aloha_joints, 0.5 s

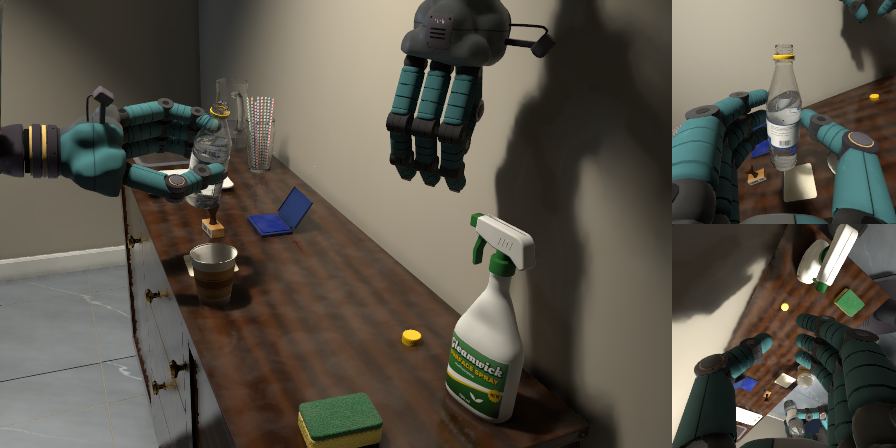R joints 26 60 41 55 -56 79 -157, 874 -375 307, 1 0 -100, -98 21 0, 40, tips 0 -35 232, 37 32 234, 0 33 235, -37 33 235. L joints -20 85 -52 92 -32 -93 99, 913 39 239, 71 -70 -10, -67 -62 -41, 51, tips 0 41 231, 37 -37 234, 0 -38 234, -37 -38 234. Torso joints 283. Camera 42 -506 548, 87 30 -39, 35 -94 6
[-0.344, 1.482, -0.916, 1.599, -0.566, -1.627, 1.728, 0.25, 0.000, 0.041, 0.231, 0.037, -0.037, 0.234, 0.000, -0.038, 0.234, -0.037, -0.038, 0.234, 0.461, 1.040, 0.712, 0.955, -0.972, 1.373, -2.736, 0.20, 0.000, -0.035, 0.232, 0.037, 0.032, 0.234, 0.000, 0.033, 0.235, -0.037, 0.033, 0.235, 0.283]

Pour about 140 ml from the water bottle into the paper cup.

[-0.286, 1.592, -1.031, 1.523, -0.530, -1.638, 1.445, 0.18, 0.000, 0.021, 0.225, 0.037, -0.028, 0.231, 0.000, -0.029, 0.231, -0.037, -0.028, 0.231, 0.462, 1.041, 0.713, 0.954, -0.972, 1.373, -2.737, 0.20, 0.000, -0.035, 0.232, 0.037, 0.033, 0.234, 0.000, 0.033, 0.235, -0.037, 0.033, 0.234, 0.283]
